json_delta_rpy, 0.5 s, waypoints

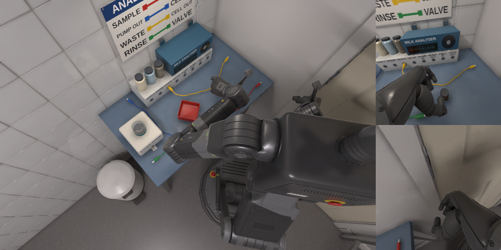R 360 -81 131, 64 30 -71, 25 -95 -17, 9, tips 17 30 106, 18 64 107, 6 44 74, -10 40 66, -22 39 60. L 383 260 91, 45 -22 -87, -44 -90 0, 25, tips 17 -19 107, 17 -75 108, 6 -44 75, -10 -40 67, -22 -39 60. Base. Camera -196 338 958, 37 6 -93, 18 -98 1

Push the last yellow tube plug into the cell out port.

{"right": {"position": {"x": 0.3, "y": -0.1, "z": -0.1}, "grip": 0.10, "thumb": {"thumb_x": 0.1, "thumb_y": -0.2, "thumb_z": 0.0}, "index": {"index_x": -0.1, "index_y": -0.4, "index_z": -0.2}, "middle": {"middle_x": 0.0, "middle_y": 0.1, "middle_z": 0.2}, "ring": {"ring_x": 0.0, "ring_y": -0.2, "ring_z": -0.7}, "little": {"little_x": 0.2, "little_y": 0.0, "little_z": 0.0}}, "left": {"position": {"x": 21.5, "y": -3.4, "z": -65.6}, "rotation": {"roll": 0.0, "pitch": 0.0, "yaw": 0.5}, "thumb": {"thumb_x": -0.2, "thumb_y": 0.9, "thumb_z": 0.2}, "middle": {"middle_x": 0.0, "middle_y": 0.1, "middle_z": 0.2}, "ring": {"ring_x": -0.1, "ring_y": -0.1, "ring_z": -0.4}, "little": {"little_x": 0.6, "little_y": 0.1, "little_z": -0.6}}, "base": {"forward": 0.0, "left": -0.1, "turn_left": 0.0}}
